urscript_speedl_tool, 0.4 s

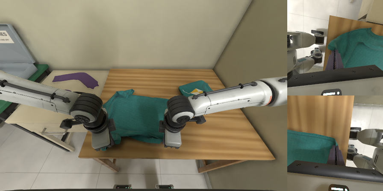R 101 507 167, 0 100 0, -11 0 -99, 3. L -144 487 156, 0 100 -1, -30 1 95, 3. Base. Head 0 49. Camera 543, 0 75 66, 100 0 0

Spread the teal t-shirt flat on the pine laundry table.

speedl(in_tool([0.001, -0.025, -0.011, -0.07, 0.01, 0.02]), a=5) # right
rq_move(246) # right
speedl(in_tool([-0.022, 0.045, -0.040, 0.04, 0.01, 0.38]), a=5) # left
rq_move(250) # left
set_base([0.000, 0.000, 0.000])
set_head([0.00, 0.00])
